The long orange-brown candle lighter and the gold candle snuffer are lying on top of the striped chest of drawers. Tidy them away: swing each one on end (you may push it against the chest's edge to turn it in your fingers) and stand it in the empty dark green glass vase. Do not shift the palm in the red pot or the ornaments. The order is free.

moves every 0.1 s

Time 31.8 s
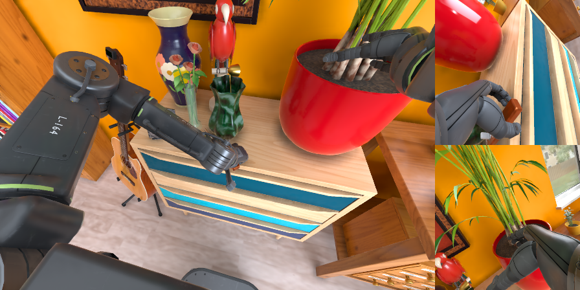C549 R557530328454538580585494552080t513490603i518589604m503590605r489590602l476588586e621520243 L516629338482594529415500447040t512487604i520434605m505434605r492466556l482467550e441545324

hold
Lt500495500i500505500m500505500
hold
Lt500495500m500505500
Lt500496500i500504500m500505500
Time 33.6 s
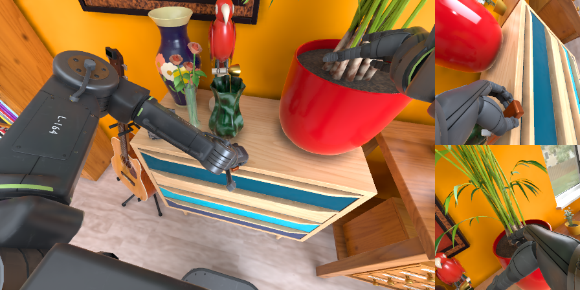C549 R557530328454538580585494552080t513490603i518589604m503590605r489590602l476588586e621520243 L516628337482594529415500447021t513479604i524446605m509444605r492467551l482467546e442545324

L508479476t506456475i493520492r500500498l500500498
L511475472
L513470471
L514470474t508457475i493520491m494523488r500499498l500499499e517480498
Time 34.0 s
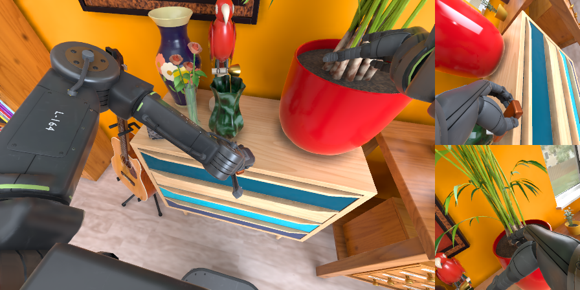C549 R557530328454538580585494552080t513490603i518589604m503590605r489590602l476588586e621520243 L520620329482594529415500447021t512478604i524446605m510444605r492467549l482467544e445541324

L512473478
L509481485
L504489491
hold
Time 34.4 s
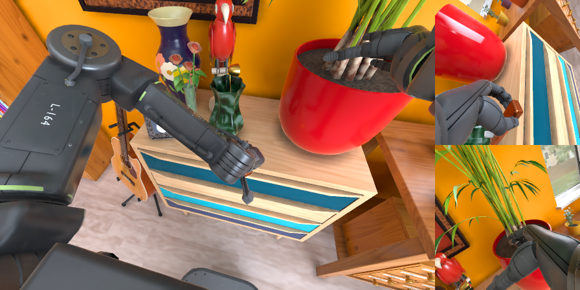C549 R557530328454538580585494552080t513490603i518589604m503590605r489590602l476588586e621520243 L523612323482594529415500447021t513478604i522445605m508444606r492466548l482466544e448535323

L499498499
hold
L500499500501500500500
L500499499
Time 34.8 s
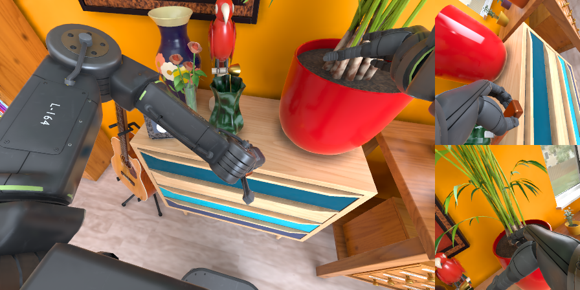C549 R557530328454538580585494552080t513490603i518589604m503590605r489590602l476588586e621520243 L524612323482594529415500447021t513478604i522445605m508444606r492466548l482466544e449535323

Lt508457474r500499499l500499499
hold
L499493499499499499500
L500483500498498498500
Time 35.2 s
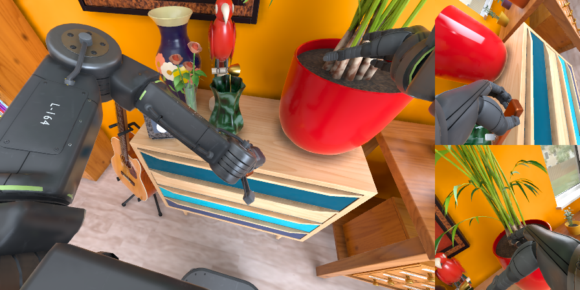C549 R557530328454538580585494552080t513490603i518589604m503590605r489590602l476588586e621520243 L524611323482594528415500447021t516478604i522444605m508444606r492465547l482465543e449535323

L500467502495495495500t506458475i495523490m496524487r499499500
L499452506492492491500e476476491
L496441510490488488500e466473488
L493435514488485485500t501458476m499520489e462474485
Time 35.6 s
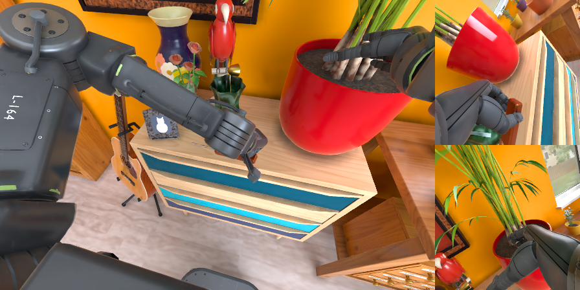C549 R557530328454538580585494552080t513490603i518589604m503590605r489590602l476588586e621520243 L523595325490598518422503438018t525477603i515443605m504448605r491464547l482465543e441528321

L490433518488483484500t496459477i502524490m500518490e460480484
L488432522488481482500e461484483
L487433524489480482500t491461477i504526489m503515491e464488483
L485435525490478481500t490462477i504528488e468490483
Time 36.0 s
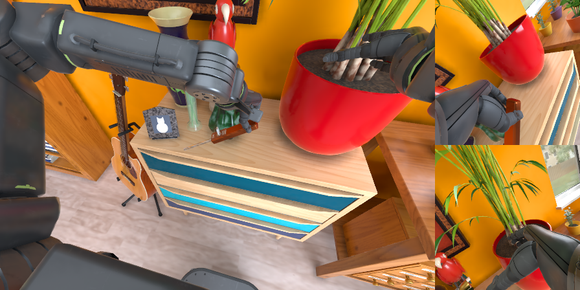C549 R557530328454538580585494552080t513490603i518589604m503590605r489590602l476588586e621520243 L521572332509600503439508421016t525475603i514442605m502449604r491464547l482465543e428522315

L484436527492477480500t489462477e473493485
L484438528493476479500t488461477i501527489m500518490e476494486
L483439530495476478500i498524490m498520489e480495487
L483441531496475477500i498522491m498523488e484495488
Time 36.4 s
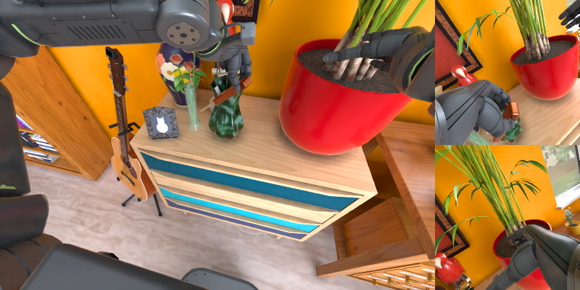C549 R557530328454538580585494552080t513490603i518589604m503590605r489590602l476588586e621520243 L516550342534594501467513407020t503477602i522447604m503442606r491464547l482465543e419519310

L483443532497474476500t509460478m500526486e487496490
L484446532499474475500t516460479i493514494m502528485e490497492
L486451532501475474500t521461480i493511495e493498495
L488455531502476473500e495500497
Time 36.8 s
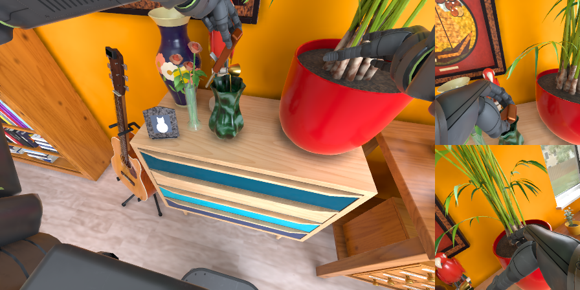C549 R557530328454538580585494552080t513490603i518589604m503590605r489590602l476588586e621520243 L512533353555582511497515401017t497475601i521450604m505442606r491464547l482465543e414518306

L490461531504477472500t523461479i496515493e498502500
L493467532504477472500e502503503
L497475531506479472500t519459477i497519491m499527485e506505506
L502484531506480472500e510508511
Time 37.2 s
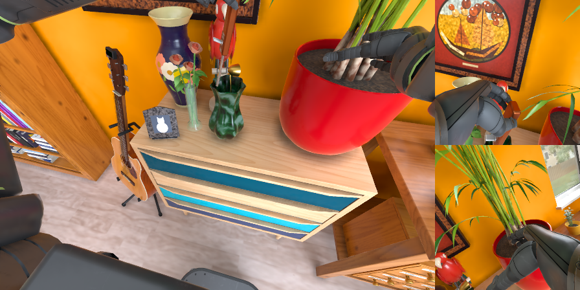C549 R557530328454538580585494552080t513490603i518589604m503590605r489590602l476588586e621520243 L510520367575556534532514406021t512478604i519444605m505444605r491464547l482465543e415519307

L507494526506484475500i497522491m500524487e512511513
L509502520505488481500e513510513
L508505512504493488500t503457475m499520489
hold
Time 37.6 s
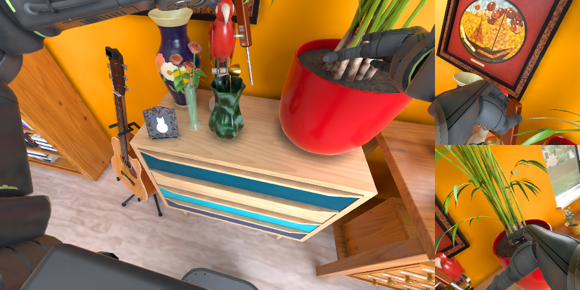C549 R557530328454538580585494552080t513490603i518589604m503590605r489590602l476588586e621520243 L513519374580537547547510412019t522478604i515444605m505448605r491464547l482465543e418522310

Lt497458476i502524490m501517490
hold
Lt495458476
hold
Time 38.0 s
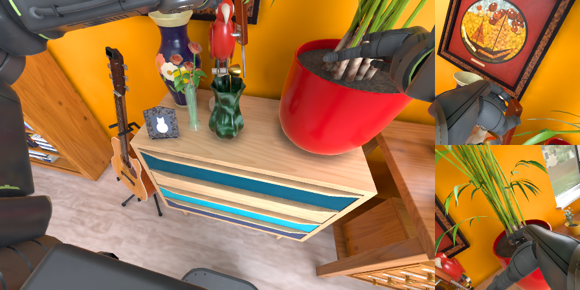C549 R557530328454538580585494552080t513490603i518589604m503590605r489590602l476588586e621520243 L513520374580536548547511413021t517479604i521444605m503446605r491464547l482465543e419522311

Lt498460478i496521491
Lt501461480i496519492
Lt504463482i497519493m502521489
Lt505464483i500519493m502520490
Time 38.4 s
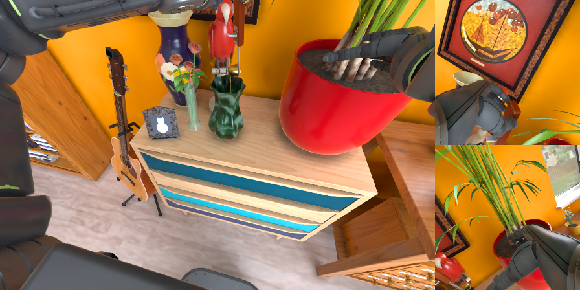C549 R557530328454538580585494552080t513490603i518589604m503590605r489590602l476588586e621520243 L513520374580537548547511413022t510479604i518444605m499445605r491464547l482465543e419522311

hold
Lt504464484i499518494
Li497516494m501518491
Lt505465484
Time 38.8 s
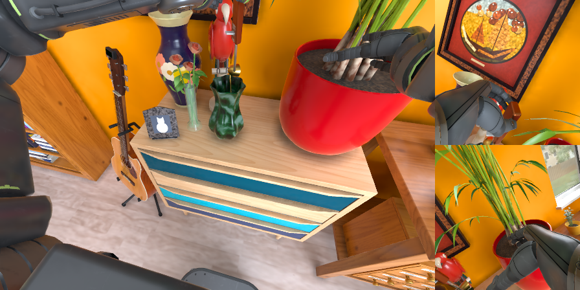C549 R557530328454538580585494552080t513490603i518589604m503590605r489590602l476588586e621520243 L513520374580537548547511413021t508479604i520446605m505444605r491464547l482465543e419522311

Lt507464484
hold
hold
Lt508465484
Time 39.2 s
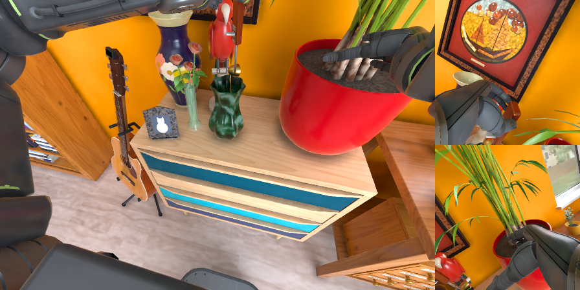C549 R557530328454538580585494552080t513490603i518589604m503590605r489590602l476588586e621520243 L513520374580537548547511413022t508479604i519446605m504444605r491464547l482465543e419522311

hold
hold
hold
hold
Lt508465484m500518492
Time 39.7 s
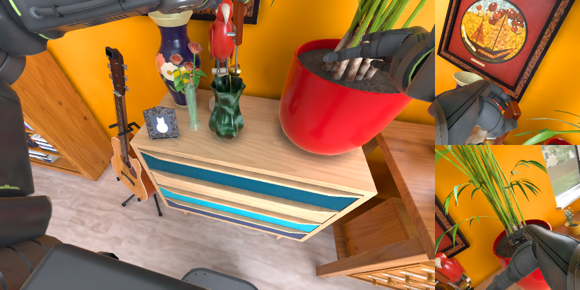C549 R557530328454538580585494552080t513490603i518589604m503590605r489590602l476588586e621520243 L513520374580537548547511413022t509479604i519445605m504444605r491464547l482465543e419522311

hold
L499503500498500501500
L499511501495499503500
L500522504491499506500
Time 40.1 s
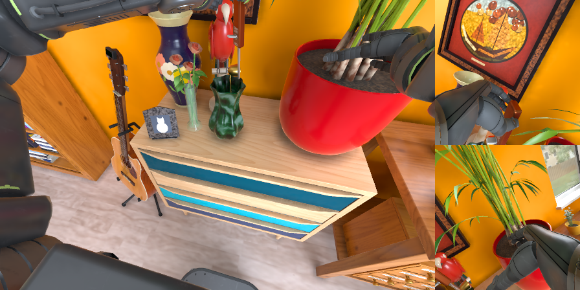C549 R557530328454538580585494552080t513490603i518589604m503590605r489590602l476588586e621520243 L513521375579539547547509412022t512479604i519445605m502445605r491464547l482465543e419522311

L501534507488498509500
L502545509488498510500e512504507
L504553509490498510500e513508509
L506558509492498509500e514512511
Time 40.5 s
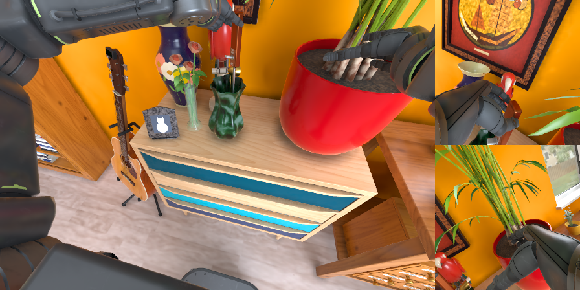C549 R557530328454538580585494552080t513490603i518589604m503590605r489590602l476588586e621520243 L513533377574551543549503413022t513479604i519444605m502445605r491464547l482465543e422524313

L507559508494498508500e515516513
L506558508495498507500t503465484i499517493e514518512
L505554507496499506500e513518511
L503548505497499505500e511517509
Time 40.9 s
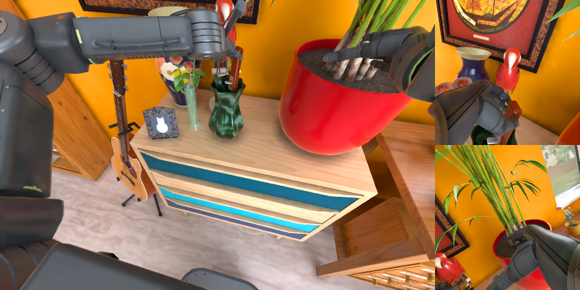C549 R557530328454538580585494552080t513490603i518589604m503590605r489590602l476588586e621520243 L516556381567562540550501414022t512479604i520445605m503445605r491464547l482465543e427530317

L501540502498499504500
L499533501
L497526500
L497521499
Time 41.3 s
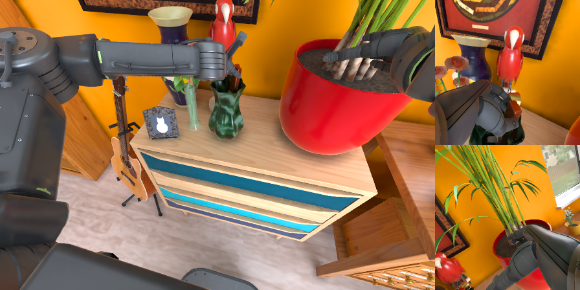C549 R557530328454538580585494552080t513490603i518589604m503590605r489590602l476588586e621520243 L516568382565565540551501414022t512479604i520445604m503445605r491464547l482465543e428535319

L497517499
L498512499
L499506499499500500500
hold
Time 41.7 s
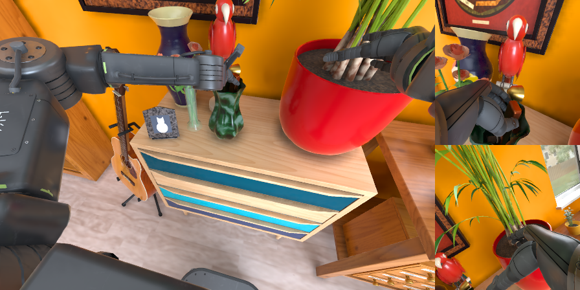C549 R557530328454538580585494552080t513490603i518589604m503590605r489590602l476588586e621520243 L515574382565565539551501414022t512479604i520445604m503445605r491464547l482465543e428538320

hold
hold
Lt501481494i499509497m501509496
Lt500501500i500501500m500501500
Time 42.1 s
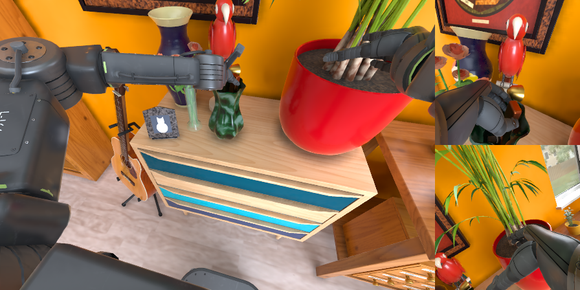C549 R557530328454538580585494552080t513490603i518589604m503590605r489590602l476588586e621520243 L515575382565565539551501414022t512479604i520445604m503445605r491464547l482465543e428538320

Li500499500m500499500
Lt500501500i500498500m500498500
Lt501500500i500497500m500498500
Lt501501500i500497500m500497500
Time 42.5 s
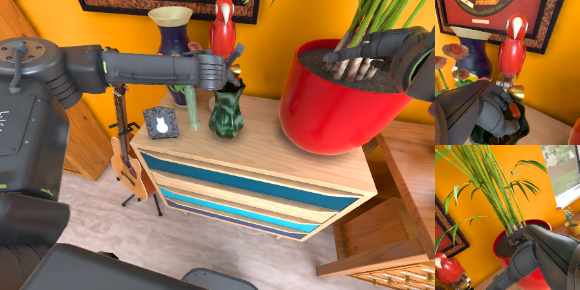C549 R557530328454538580585494552080t513490603i518589604m503590605r489590602l476588586e621520243 L515574382565565539551501414028t512482604i520442605m503442605r491464547l482465543e428538320

Lt501508500i500491501m500492500r500500501l500500502
L499500499t501509500i500489501m501489500r500502505l500501503
Lt500507500i500492500m502491500r500501504l501502505
hold
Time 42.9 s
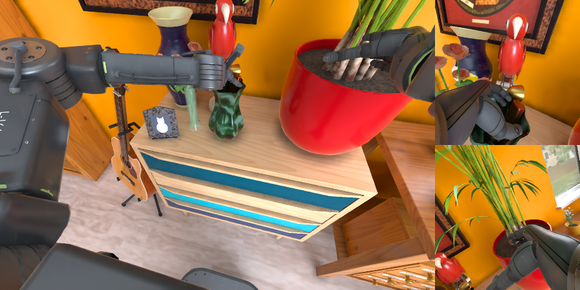C549 R557530328454538580585494552080t513490603i518589604m503590605r489590602l476588586e621520243 L515575382565565539551501414046t512490605i520432605m504432605r491466551l482467547e428538320

Li500499500r500500502l500500503
Lm501500500l500500501
L497495497t500499500r500500502l500500502
L492486494e494491496
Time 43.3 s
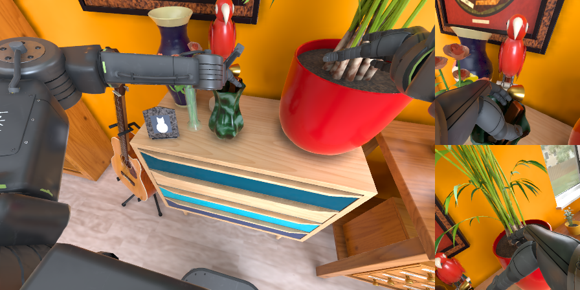C549 R557530328454538580585494552080t513490603i518589604m503590605r489590602l476588586e621520243 L515574382565565539551501414047t512491605i520431605m505431605r491466553l482467549e428538320

L486476490r500500502e486486492
L480468486e482484489
L475468480e474486485
L470471472e468488481
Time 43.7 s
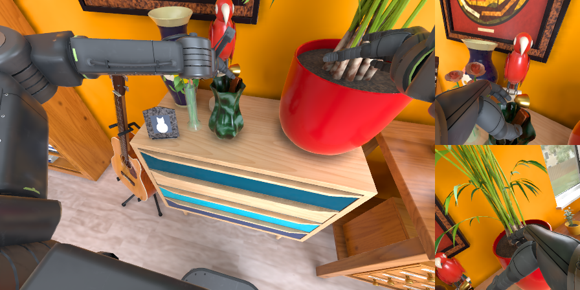C549 R557530328454538580585494552080t513490603i518589604m503590605r489590602l476588586e621520243 L509565378565565539551501414046t512490605i520431606m505431605r491466555l482467550e421533316

L466478462500500500500r500501501
L462484454
L461489451
L462492452
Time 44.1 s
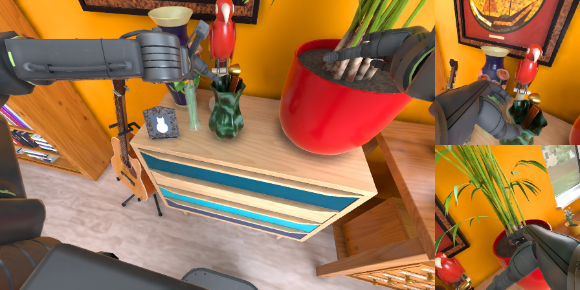C549 R557530328454538580585494552080t513490603i518589604m503590605r489590602l476588586e621520243 L495558362565565540551501414046t512490605i520431606m505431605r491467556l482467550e407532308

L469494459e467504473
L477496469
L486497481
L494499490
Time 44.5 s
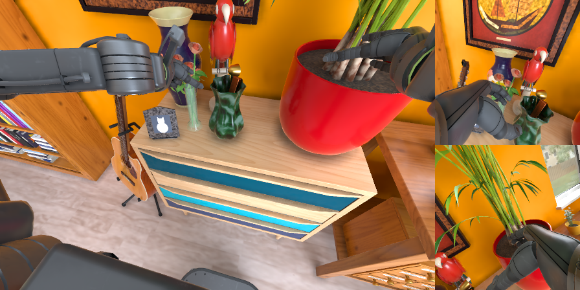C549 R557530328454538580585494552080t513490603i518589604m503590605r489590602l476588586e621520243 L488557352565565540551501414046t512490605i520431606m505431605r491467556l482467550e398533300

hold
hold
hold
hold
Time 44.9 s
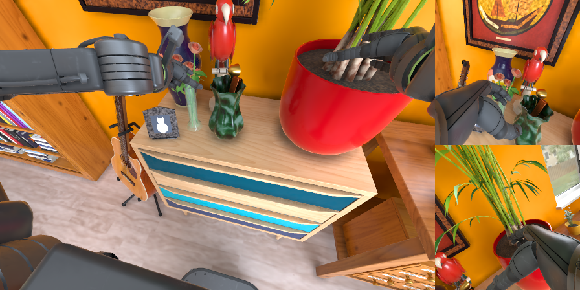C549 R557530328454538580585494552080t513490603i518589604m503590605r489590602l476588586e621520243 L487557352565565539551501414046t512490605i520431606m505431605r491467556l482467550e397533299

hold
hold
hold
hold
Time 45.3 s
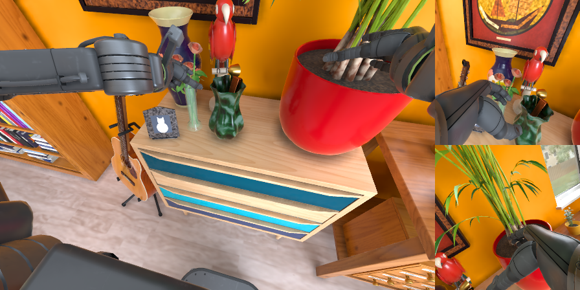C549 R557530328454538580585494552080t513490603i518589604m503590605r489590602l476588586e621520243 L487557352565565539551501414046t512490605i520431606m505431605r491467556l482467550e397533299

done
